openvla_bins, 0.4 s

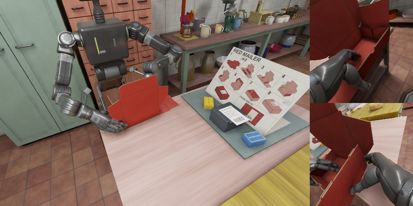R -191 80 811, 55 8 83, 66 56 -49, 96, tips 15 -12 123, 24 109 123, 4 106 125, -12 107 121, -28 103 103. L -81 5 947, -18 79 59, 3 -60 80, 96, tips 16 8 123, 21 -106 124, 4 -108 125, -12 -107 121, -28 -105 102. Base. Camera 1430, -4 -78 -62

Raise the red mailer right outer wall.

130 123 134 131 145 145 255 127 129 128 127 125 129 128 128 128 128 128 128 128 128 128 128 128 128 128 128 128 225 128 128 128 128 128 128 129 129 127 128 128 128 128 128 128 128 128 128
